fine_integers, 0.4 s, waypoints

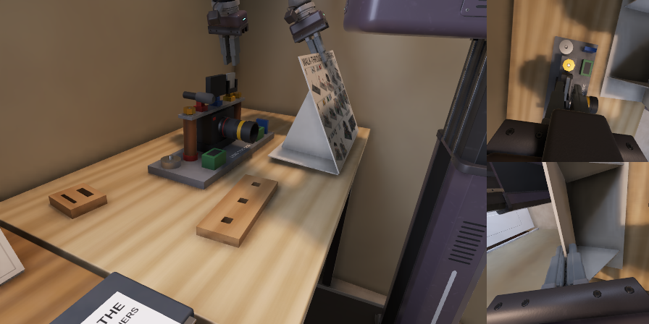R 223 -218 261, -50 3 -87, 87 -5 -50, 7. L 450 -86 252, -2 -29 -96, -100 8 -1, 16. Base. Camera 89 729 331, 33 -86 -40, -93 -37 5
22338,-21784,26112,-19816,-18605,4910,698,45001,-8642,25191,19775,-21368,3040,1561,0,0,0

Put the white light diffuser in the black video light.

22548,-18032,25112,-19835,-18681,4979,32,44816,-8716,29591,19751,-21350,3014,1561,-12,15,1
